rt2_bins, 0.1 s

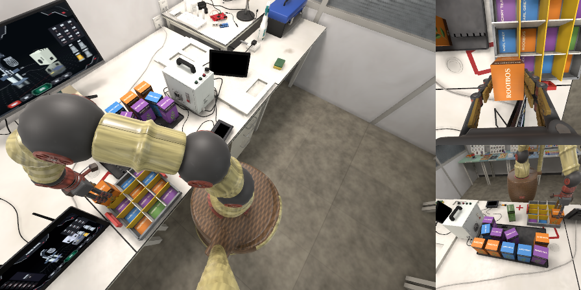R 548 280 146, 0 1 -100, -99 10 0, 64. Base. Camera 10 142 955, 23 -38 -89, -85 -53 1

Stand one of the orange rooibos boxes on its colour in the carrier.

0 128 128 128 128 128 128 112 128 128 128
